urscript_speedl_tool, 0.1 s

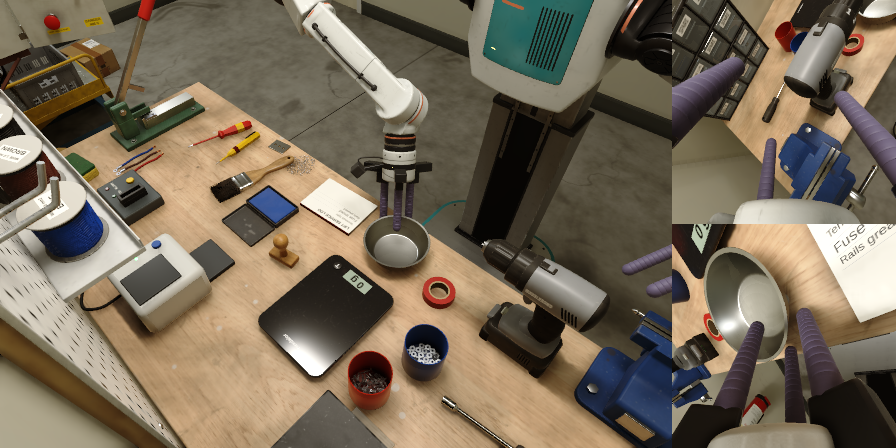R 102 740 623, -3 86 -51, -84 26 49, 46. L 400 527 296, -82 56 -14, 4 30 95, 116. Camera 771, -3 77 64, 100 4 0

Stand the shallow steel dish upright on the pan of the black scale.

speedl(in_tool([0.001, 0.001, 0.000, 0.03, -0.04, -0.08]), a=5) # right
rq_move(241) # right
speedl(in_tool([0.000, 0.000, 0.001, 0.00, 0.00, 0.00]), a=5) # left
rq_move(0) # left
